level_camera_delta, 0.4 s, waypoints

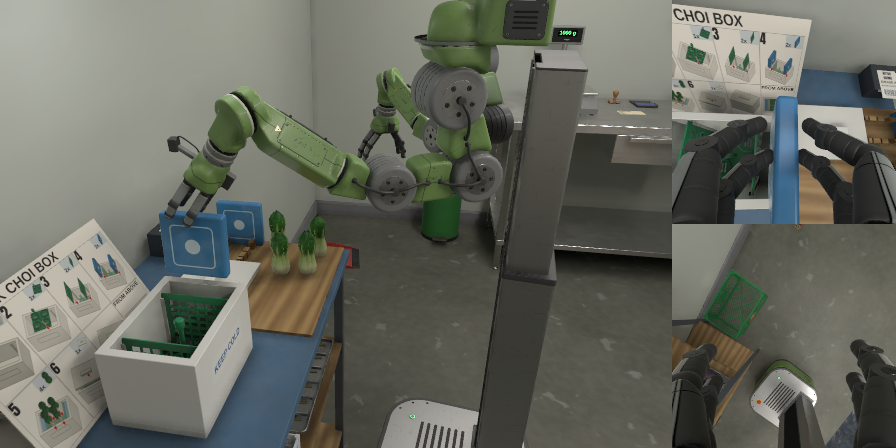R 152 572 1721, -7 99 13, 93 1 37, 126, tips 18 -74 147, 18 74 147, -18 74 147, -18 -74 147. L -302 431 950, -54 82 17, 19 -8 98, 33, tips 18 25 146, 18 -24 147, -18 -17 147, -18 21 148. Base. Camera 759, 0 44 90, 100 1 0

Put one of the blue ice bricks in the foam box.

R500500501i500500500 L500508470499500500499t500500500i500501500m500514495r500488496 B500500500
